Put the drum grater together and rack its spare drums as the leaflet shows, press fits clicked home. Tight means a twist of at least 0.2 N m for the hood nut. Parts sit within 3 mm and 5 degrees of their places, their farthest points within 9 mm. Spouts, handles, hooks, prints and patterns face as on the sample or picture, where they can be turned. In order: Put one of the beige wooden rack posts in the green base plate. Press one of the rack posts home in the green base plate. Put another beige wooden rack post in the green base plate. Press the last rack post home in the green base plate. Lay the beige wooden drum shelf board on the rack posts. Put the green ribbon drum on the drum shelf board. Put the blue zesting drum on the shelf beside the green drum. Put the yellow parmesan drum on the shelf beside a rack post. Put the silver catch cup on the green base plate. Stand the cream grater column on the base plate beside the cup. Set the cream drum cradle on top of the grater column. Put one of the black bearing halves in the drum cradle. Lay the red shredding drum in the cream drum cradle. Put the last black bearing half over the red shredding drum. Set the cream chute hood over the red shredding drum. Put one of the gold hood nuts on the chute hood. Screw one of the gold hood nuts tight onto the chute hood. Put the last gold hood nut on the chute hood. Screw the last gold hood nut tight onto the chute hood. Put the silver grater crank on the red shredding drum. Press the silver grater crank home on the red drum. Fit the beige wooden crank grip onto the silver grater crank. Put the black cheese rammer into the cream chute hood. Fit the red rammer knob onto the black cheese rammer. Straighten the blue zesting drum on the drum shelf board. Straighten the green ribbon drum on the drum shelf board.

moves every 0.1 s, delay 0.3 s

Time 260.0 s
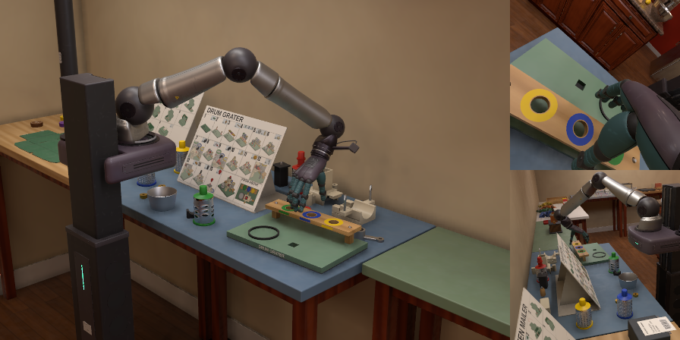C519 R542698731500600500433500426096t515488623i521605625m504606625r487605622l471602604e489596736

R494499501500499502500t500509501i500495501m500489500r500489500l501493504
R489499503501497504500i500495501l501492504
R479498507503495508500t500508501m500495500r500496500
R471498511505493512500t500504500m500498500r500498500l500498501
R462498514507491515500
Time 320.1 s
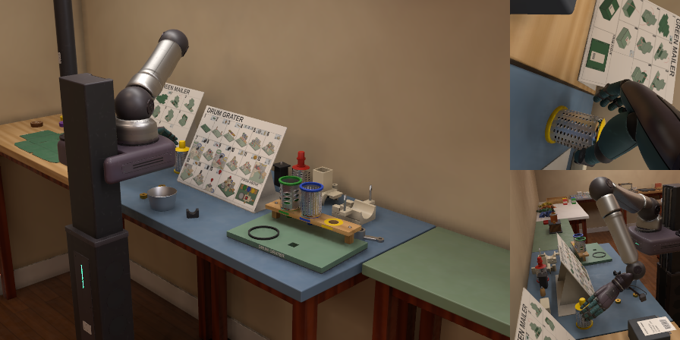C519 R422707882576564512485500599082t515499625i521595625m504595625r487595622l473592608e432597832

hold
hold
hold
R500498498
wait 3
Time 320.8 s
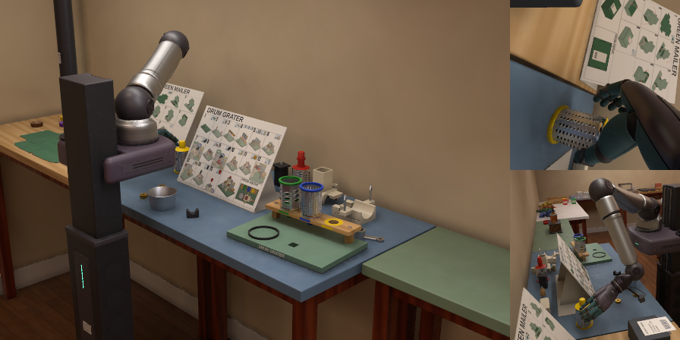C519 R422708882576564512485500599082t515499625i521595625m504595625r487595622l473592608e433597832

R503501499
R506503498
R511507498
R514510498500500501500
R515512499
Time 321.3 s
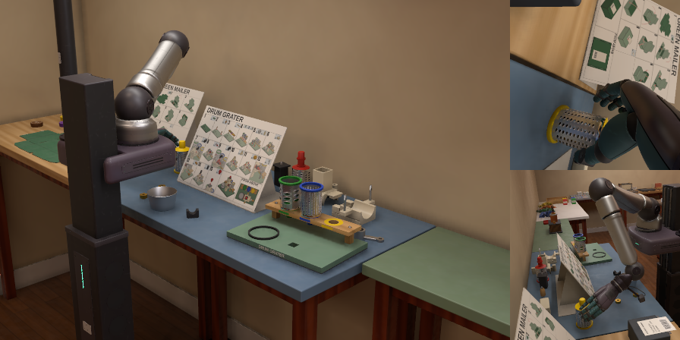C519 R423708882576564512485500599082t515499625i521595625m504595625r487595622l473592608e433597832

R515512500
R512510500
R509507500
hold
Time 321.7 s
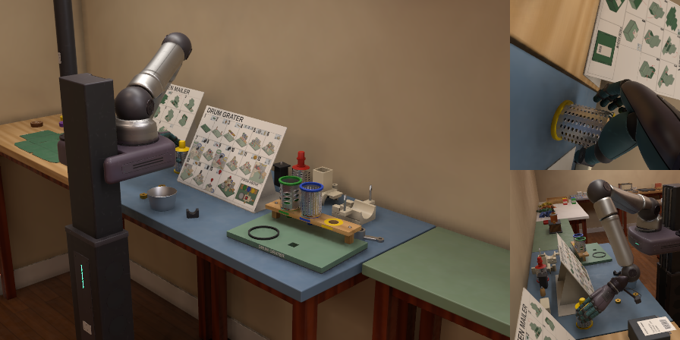C519 R427712882575565512485500599082t515499625i521595625m504595625r487595622l473592608e435599832

R503501499
R501500499
hold
hold
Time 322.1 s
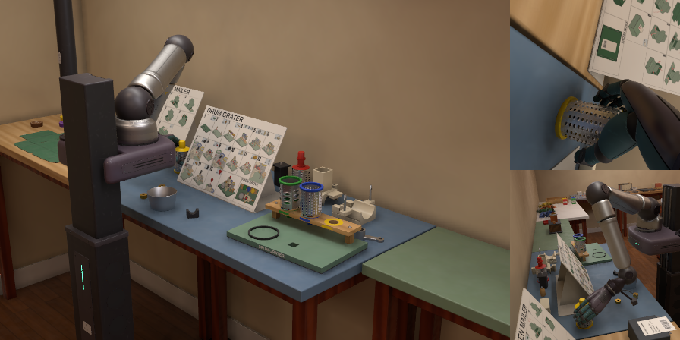C519 R430714882575565512485500599082t515499625i521595625m504595625r487595622l473592608e436601832

hold
Rt500504500i500495500m500495500r500496500l500494501
hold
Rm500495500r500496500l499495501
Rt500503500i500495500m500495500r500495500l499505499
Rt500503500m500495500
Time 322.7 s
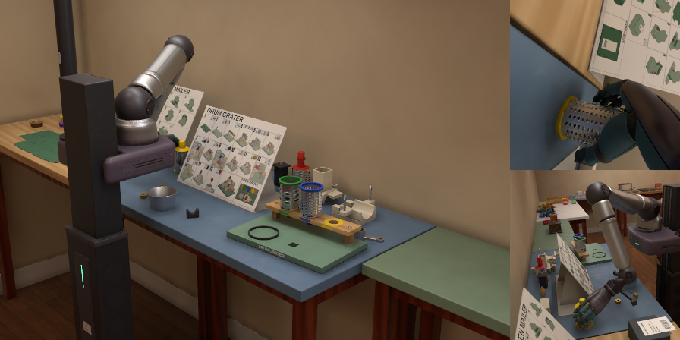C519 R430714882575565512485500599075t515502625i521591625m504591625r487593622l474586610e436601832

Rt500503500i500495500m500495500r500495500
Rt500503500i500495500m500495500r500495500
Rt500503500i500495500m500495500r500495500
Rt500504500i500495500m500495500r500495500
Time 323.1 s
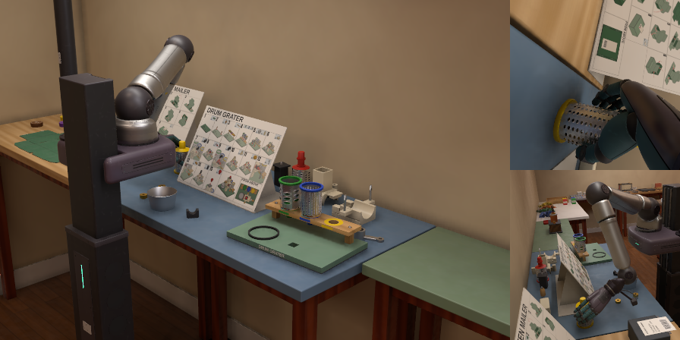C519 R430714882575565512485500599067t515505625i521586625m504586625r487587622l473589609e436601832

Rt500504500i500495500m500495500r500495500
Rt500499500i500499500m499500500r500494500
Rt500510500i500495500m500498500
Rt501523498i500490499m500495499l500501500
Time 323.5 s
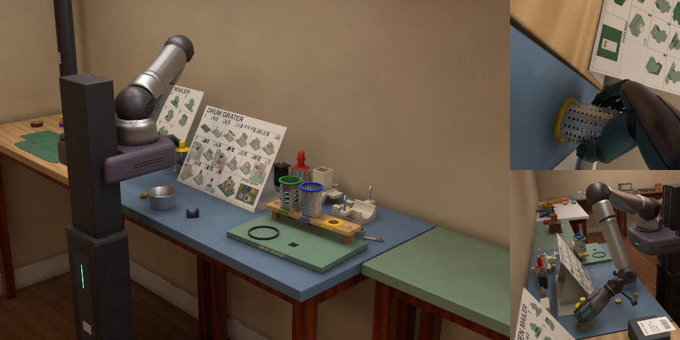C519 R430714882575565512485500599059t515507625i521581626m504581625r488581622l473589609e436601832

Rt502531495i500486498m500492498r500496499
Rt501529496
Rt501530495i499482497m500489498r500495499l500499500
Rt501529495
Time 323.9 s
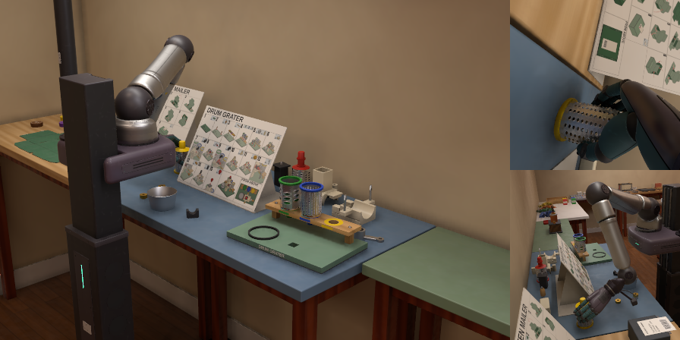C519 R430714882575565512485500599057t516509625i521581626m504581625r487578622l473590609e436601832

hold
Rl500498500e492498502
Re476490503
Re460483504
Re449480503
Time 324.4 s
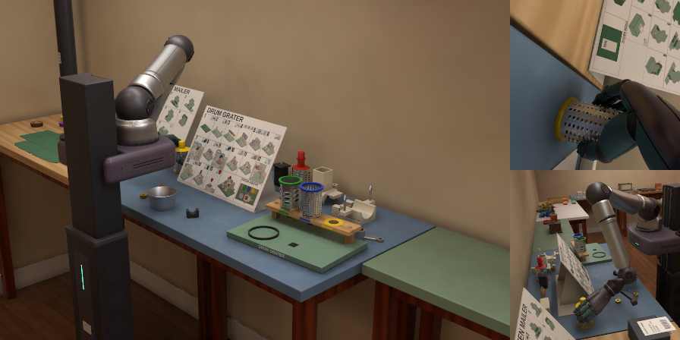C519 R430714882575565512485500599056t516509625i520581625m504580625r487577621l473588609e436601832

Rt501530495l500498500e445483502
Re444486500
Re444489498
Re443493497
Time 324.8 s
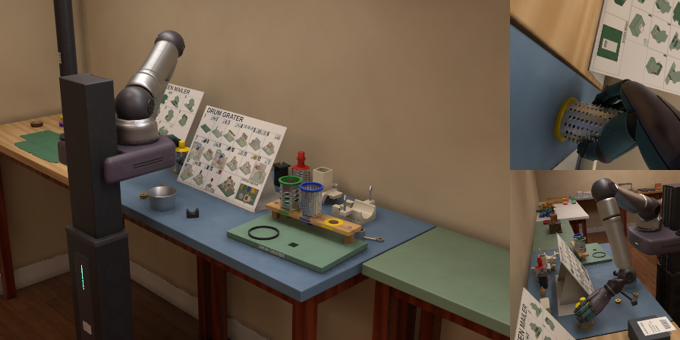C519 R430714882575565512484500599056t515509625i520580625m504580625r487577621l473587609e422595833

Rl500499500e443496495
Re443500493
R500497499e452500492
R500493499e469497492
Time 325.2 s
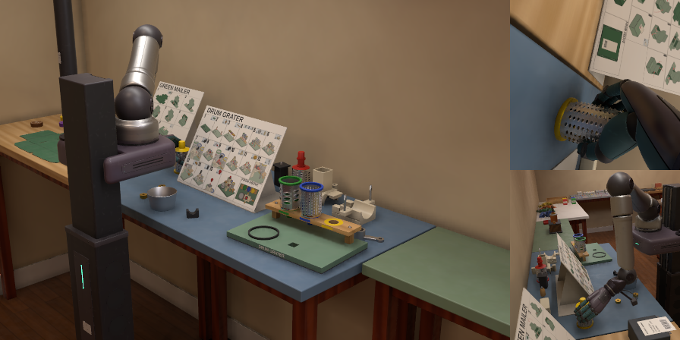C519 R430714882575565512484500599056t515509625i520580625m504580625r487577621l473585609e404592832

R500484499500500500500t500530495l500499500
R501472499499499502500
R500458498497498505500
R501446498495497509500
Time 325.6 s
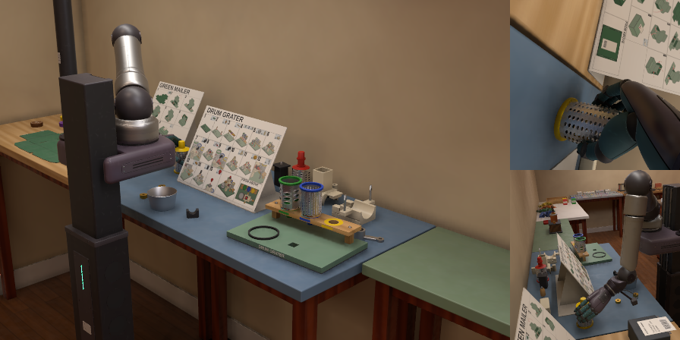C519 R430713882575565512484500599056t516509625i520580625m504580625r487577621l473584609e392590830

R501437498494496512500
R502431499492495514500
R503431497492494515500
R505435492491494516500
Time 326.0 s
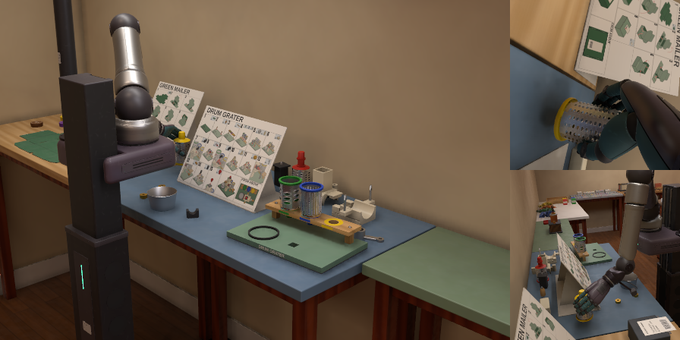C519 R430700882571570511482503598056t516509625i520580625m504580625r487577621l473583609e397574820

R509446482491494517500
R515460469491494517500
R521476457491495517500
R524488450492495515500
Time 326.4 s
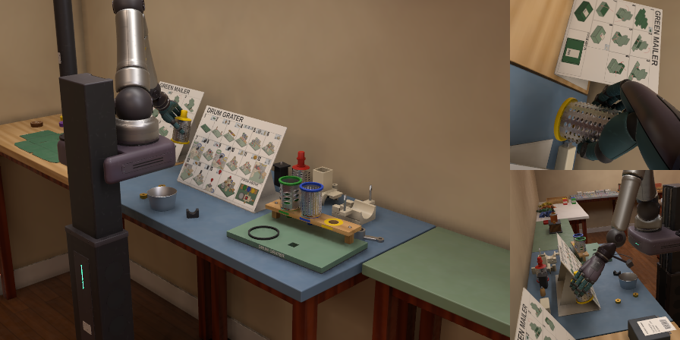C519 R430679881557581508475508597056t516509625i520580625m504580625r487577621l473583609e402557801

R526495447492495514500
R526497443492495514500e545488462
R528498439492495516500e533491464
R530498436492495516500t498530495r501496500l500499500
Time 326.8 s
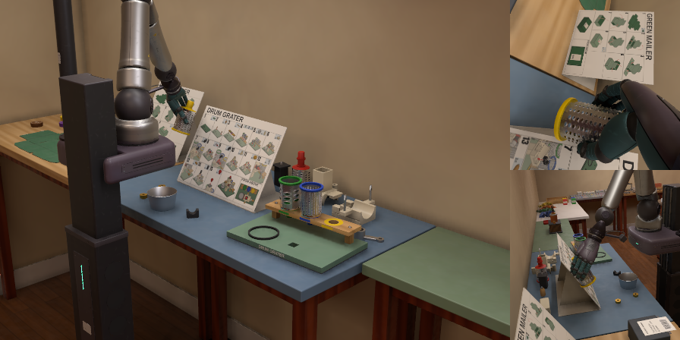C519 R436671868541591503467512594056t516509625i520580625m504580625r487577621l473583609e417549787

R531499435492495517500
R531499435491494517500
R531500434490494517500
R532500434490494517500
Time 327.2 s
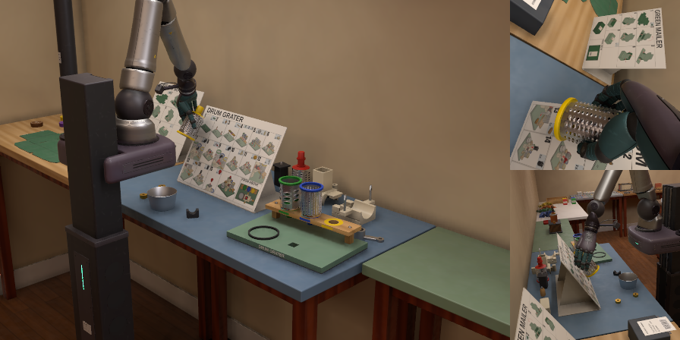C519 R444671848525597496459514590056t515509625i520580625m504580625r487577622l473582609e426547776

R532500434490495517500
R532500433490495517500
R532501434490495517500t501530495l500499500
R531504435490494517500
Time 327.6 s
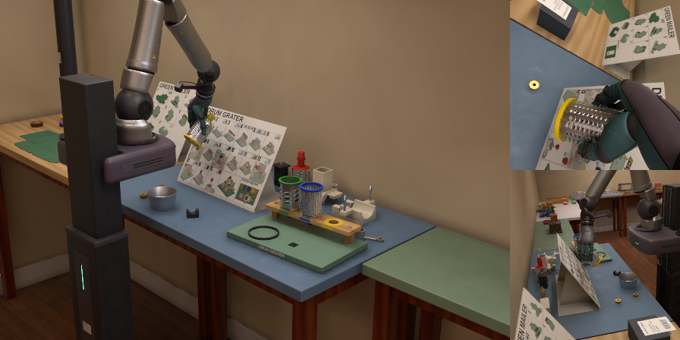C519 R453671827507599488450514586056t514509625i520580625m504580626r487578622l473582609e431547772

R531509437490494517500
R529521441490494517500e550526515
R527533446489494517500
R524545451489494517500
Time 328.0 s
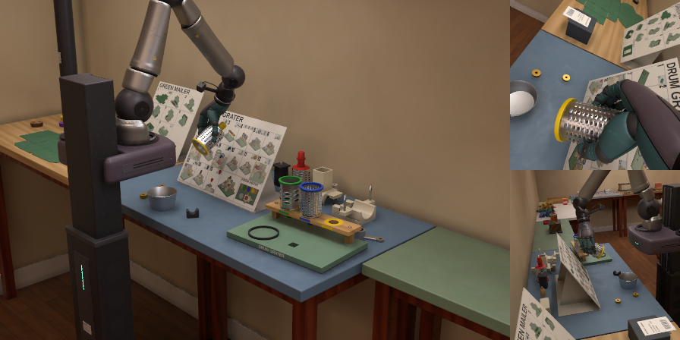C519 R463671806489597478443512581056t514509625i520580625m504580626r487578622l473581609e441550772

R522552454490494517500
R521556456490494517500
R520557457490494516500
R519557459491494515500e554571510
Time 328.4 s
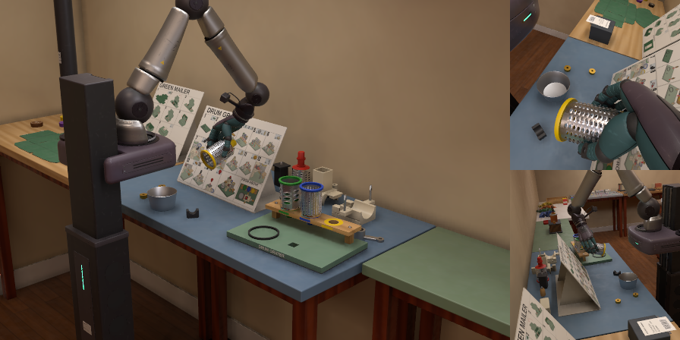C519 R471682788472590466435509576056t514509625i520580625m504580626r487578622l473581609e462564778

R517554463492494514500t502530495l500499500
R512547471494495511500
R508539480496497508500
R504527489
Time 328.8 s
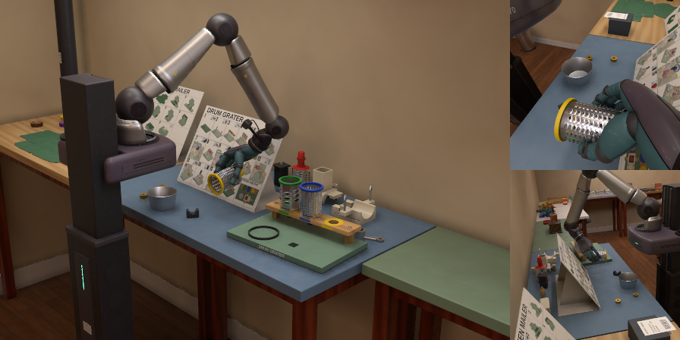C519 R477700774459579455429503571056t514509625i520580625m504580626r487578622l473581609e481586781

R501517495
R500508498
hold
hold
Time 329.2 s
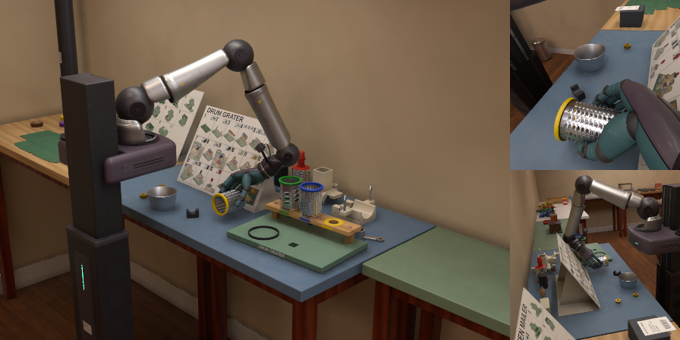C519 R480712768453573450427500568056t515509625i520580625m504580626r487577622l473580609e487599781

hold
hold
hold
R499500501
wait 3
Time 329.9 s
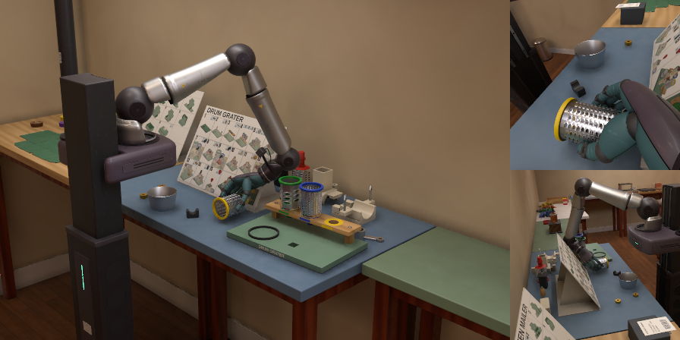C519 R480714767453573450427500568056t515509625i520580625m504580626r487577622l473580609e488600781

hold
R499501500499499500500
R498503500
R498505501499499501500
R498506501499499501500
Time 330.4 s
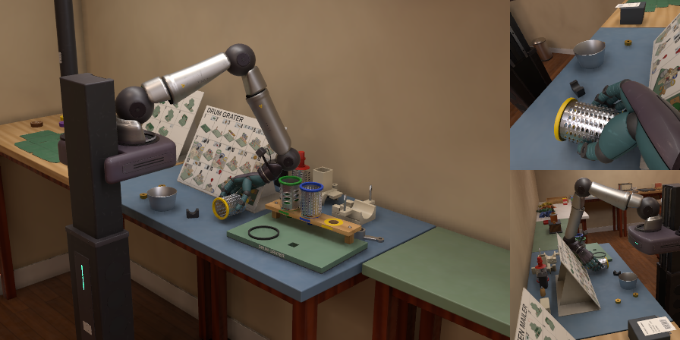C519 R480714768453573450427500568056t515509625i520580625m504580626r487577622l473580609e488600781

R498507501
R498506500498500501500
R498505500
R499504500
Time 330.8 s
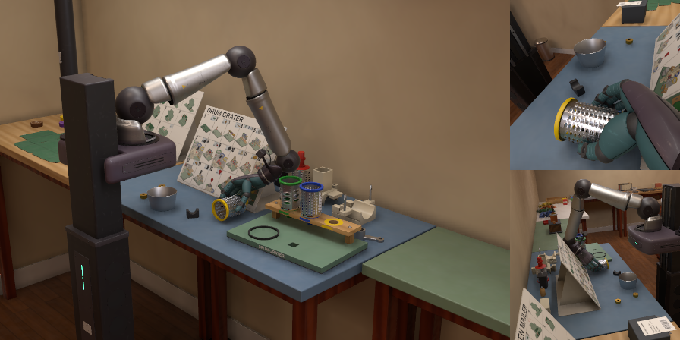C519 R480716768453572448426500567056t515509625i520580625m504580626r487577622l473580609e488603782

R499499499501500500500
hold
R499499499501500499500
R499499499
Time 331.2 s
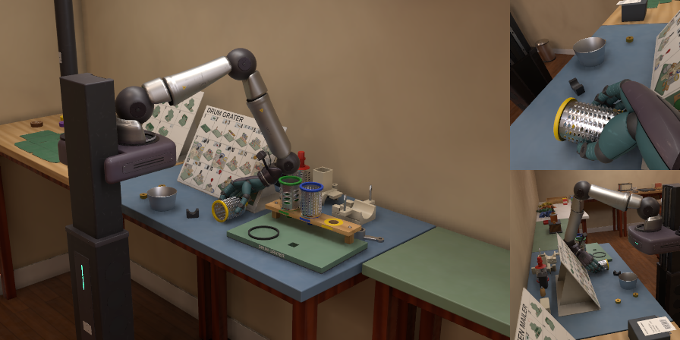C519 R479717768453571447426500567056t516509625i521580625m504580625r488577622l473580609e488604782

hold
hold
Rt500520498i500489499m501494499r500497499l500499500
Rt500505500i500497500m500498500r500499500l500499500
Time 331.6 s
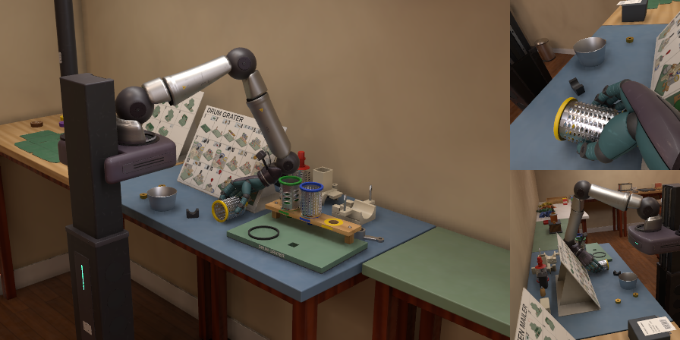C519 R479717768453571448426500567056t516509625i520580625m504580625r488577622l473580609e488603782

Rt500498500i500502500m500501500r500502500l500502500
Rt500497500i500504500m500504500r500504500l500505500
Rt500495500i500507500m500509500r500509500l500507500
Rt499490500i500511500m500513500r500516500l500513498
Rt499494500i500508500m500509500r500513500
Rt499498500r500507499
Rt500502500
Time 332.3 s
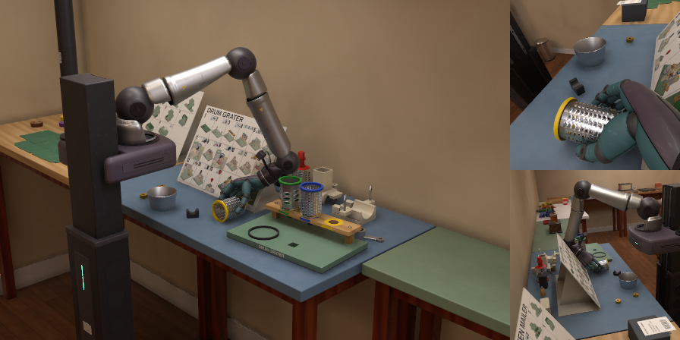C519 R479717768453571448426500567067t516504625i521586626m504586626r487583622l472586609e488603782

hold
hold
R499499499502500498500
R499499498505500495500
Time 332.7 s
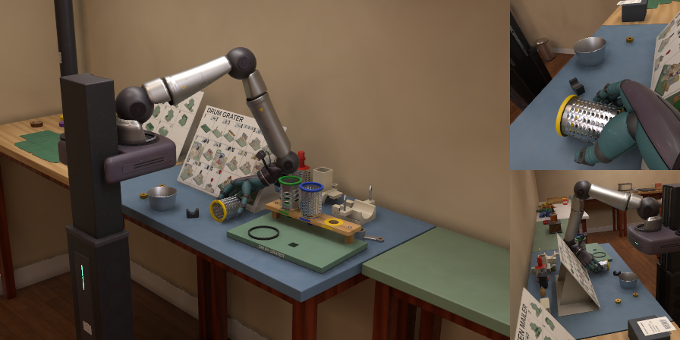C519 R479717768453571448426500567078t515500625i521593626m504593626r487593621l472595607e488603782

R498498497509500491500
R497497496513500488500
R496497495516500486500
R495497494517500485500
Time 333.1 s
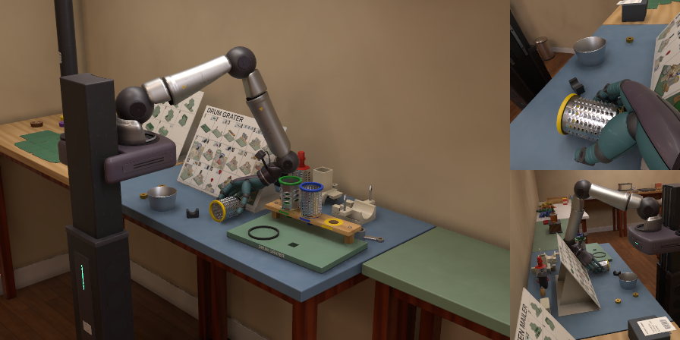C519 R479717768455574450426501567078t515500625i521593626m504593626r487593621l472595607e488600780

R495497494518500484500
R495497494518500484500
R496497494518500484500e492475465
R495498494518500484500
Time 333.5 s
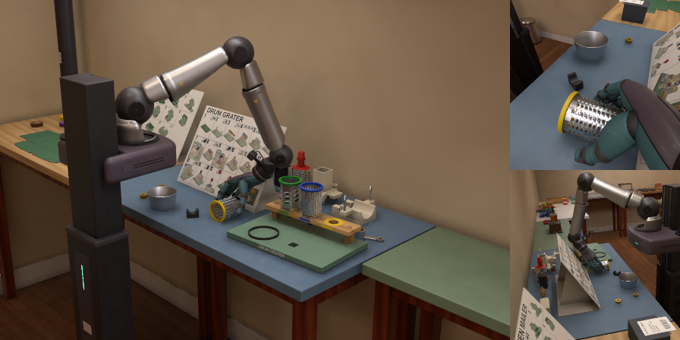C519 R479716767468588464426501567078t515500625i521593626m504593626r487593621l472595607e486590772

R495498494518500484500e491480452
R495498494518500484500e491483441
R496498494517500484500e489488434
R496499494516500485500e488493435
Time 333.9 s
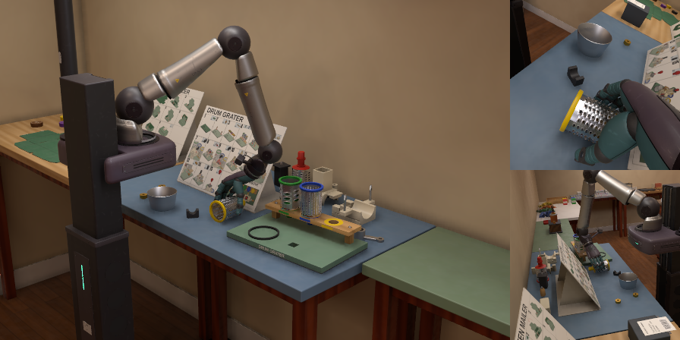C519 R478716766485597483426500567078t515500625i521593626m504593626r487593621l472595607e483582759

R496499496513500488500e489497445
R497499497509500492500e491500460
hold
R499500500503501498500
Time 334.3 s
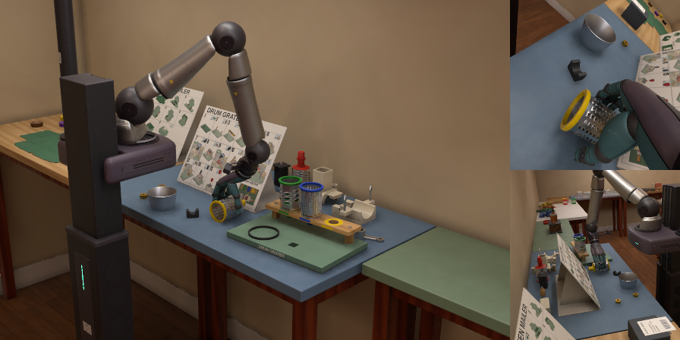C519 R478716765503600502426501568078t515500625i521593626m504593626r487593621l472595607e479579739

hold
hold
R499499499500500500500
hold
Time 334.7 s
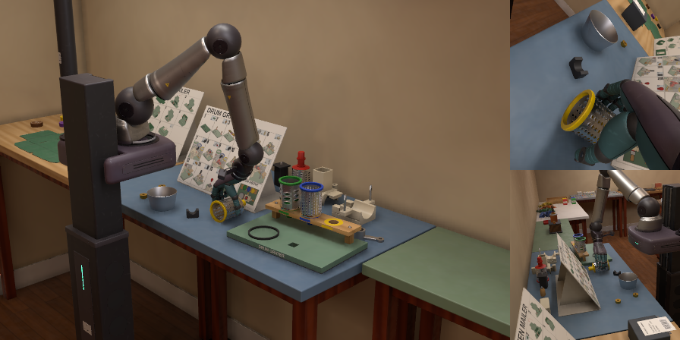C519 R478716765508599508427501568078t515500625i521593626m504593626r487593621l472595607e478579732

R498499499
R496500500500499500500
R494501500e500502494
R493501500500498500500e499503491
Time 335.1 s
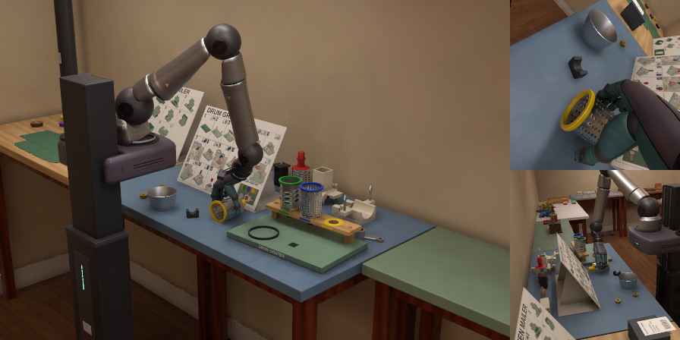C519 R478716765508599508427500568078t515500625i521593626m504593626r487593621l472595607e478579732

Re499502491
hold
hold
hold
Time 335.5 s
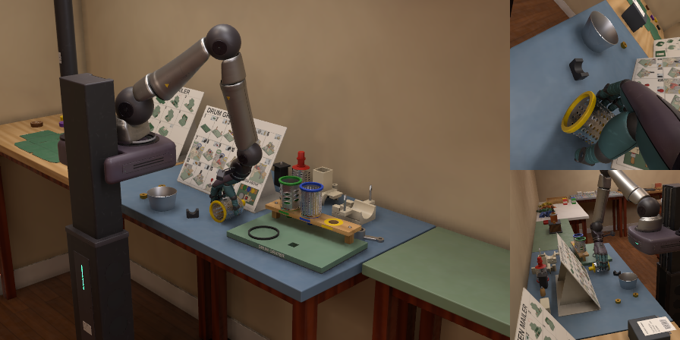C519 R476716765508599508426500567078t515500625i521593626m504593626r487593621l472595607e478580730

Ri500498500m500498500r500497500l500498501
R499499500t500503500i500496500m500495500r500494500l500496502
Ri500496500l500496502
Rt500503500i500496500m500495500r500494500l500496501
Rt500503500i500496500m500495500r500495500l500494501
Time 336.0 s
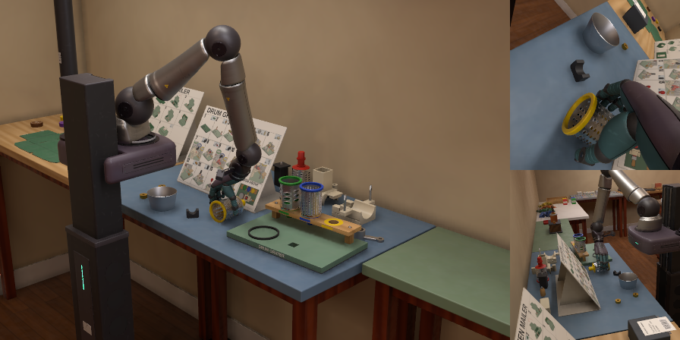C519 R476716765508599508425500567077t515500625i521592625m504592626r487592621l472594608e478580730

Rt500503500i500496500m500495500r500495500l500497500
Rt500503500i500495500m500495500r500495500l499500499
Rt500503500i500495500m500495500r500495500l499503498
Rt500503500i500495500m500495500r500495500l499503498
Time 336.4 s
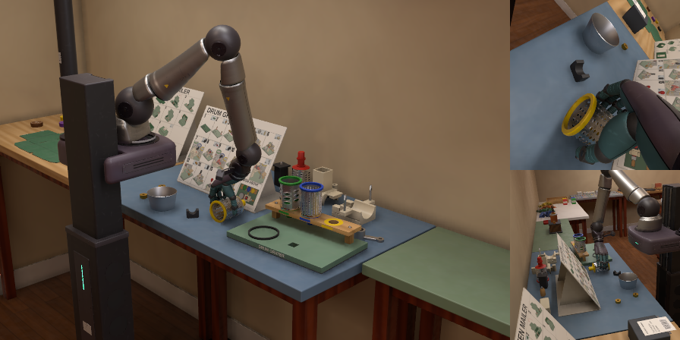C519 R476716765508599508425500567067t515504625i521586625m504586626r487585621l473584611e477580730

Rt500499500i500495500m500498500r500495500l499503498
Ri500495500m500500499r500501500l499504498
Rt500502500i501500500m500499499r501500500l499508498
Rt500515499i500496499m500496499r500499500
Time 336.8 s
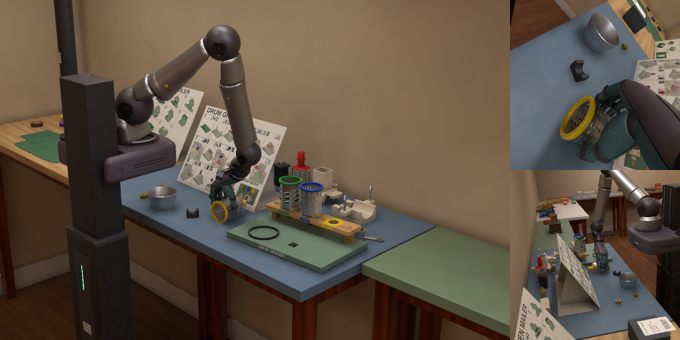C519 R476716765508599508425500567060t516506625i521581626m504581626r487579621l473582611e477580730

Rt501527498i500490499m500493499r500497500l499505499
Rt501531496i499486498m500491499r500496500
Rt501529496i500485498
Rt500529495i500483497m501488498r500495499
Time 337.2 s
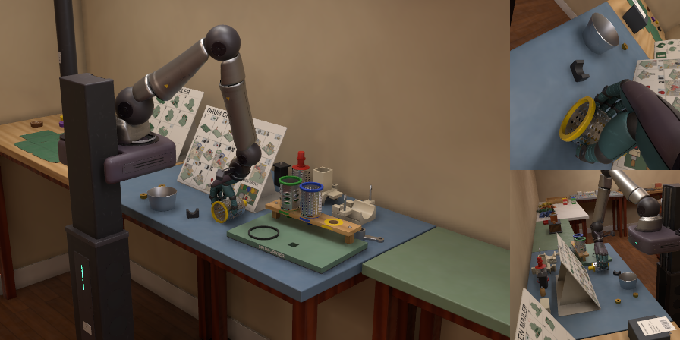C519 R476716765508599508425500567058t516507624i521580625m504580625r488579621l472589609e477580730

R499497500
R499493500e495496496
R501484499501501501500m500490498e489491491
R503475498502503503500e483487485
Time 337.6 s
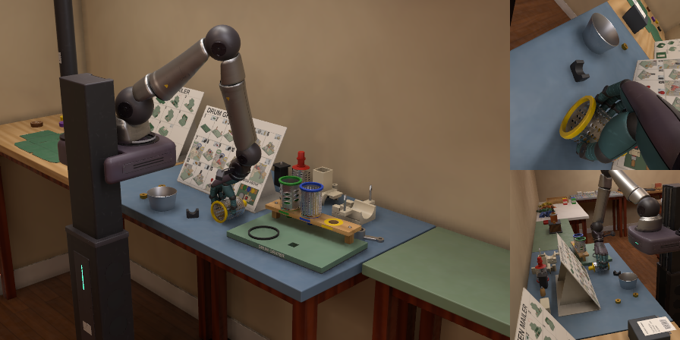C519 R476716765508599508425500567056t516508625i521579625m504580625r487578621l472589609e477579730

R507466496503507506500e479484480
R510461493505511509500
R513457491506514512500
R515456490507516514500
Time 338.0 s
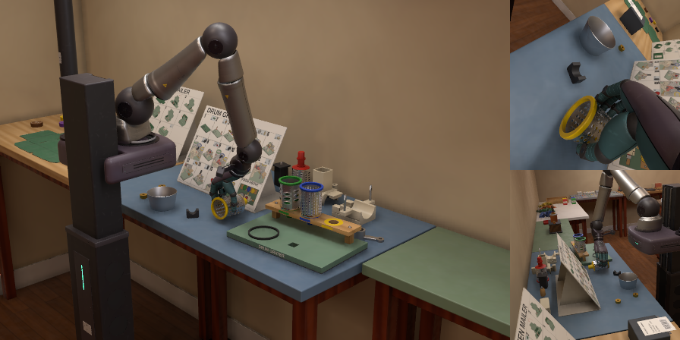C519 R476711765506599509427498568056t516508624i521579625m504579625r487578621l472589609e473576726

R517455490507517515500
R517455490508517515500
R517455489508517515500
R517456489508517515500
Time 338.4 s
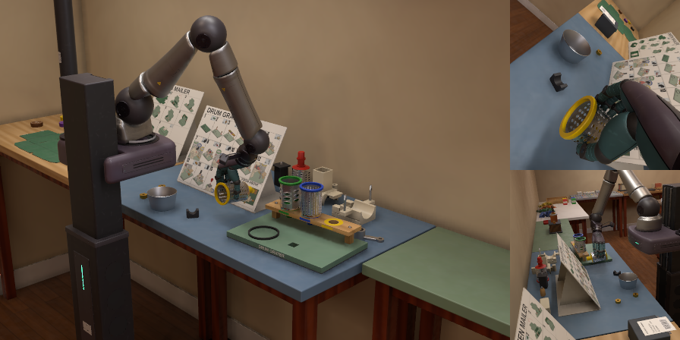C519 R480697762495599516439484578056t516508624i521579625m504579625r487578621l472589609e466571721

R517456489508518515500
R517456489508518515500
R516456489508518515500
R516456489508517515500
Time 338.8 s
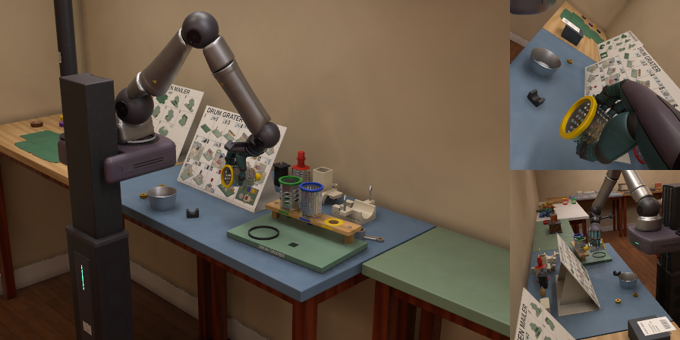C519 R486682759482595527459468586056t516508624i521579625m504579625r487578621l472589609e462569718

R516457489508517515500
R517457489508517515500t499530496r501496500
R519462488508517515500
R521468486508517515500
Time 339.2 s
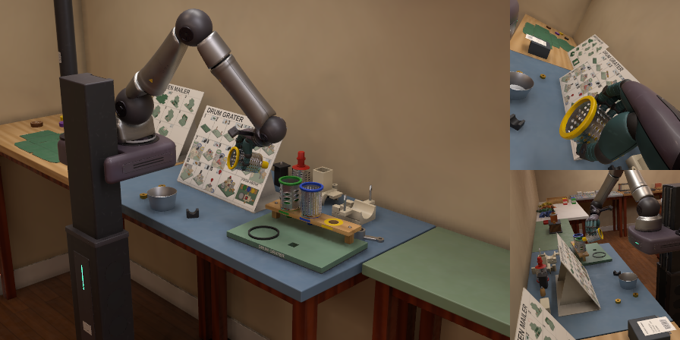C519 R491668756473588539484456588056t516508624i521579625m504579625r487578621l472589609e458567716

R527478482508517515500
R532487479508517515500
R536494477507518515500
R539499476507518515500
